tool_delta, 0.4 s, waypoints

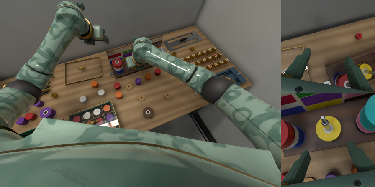R -31 494 410, -19 90 40, 91 1 41, 72. L -204 387 484, 9 82 57, 99 -1 -14, 65. Base. Camera 568, 0 90 43, 100 0 0

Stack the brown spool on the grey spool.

R350479433504463488500 B500500500
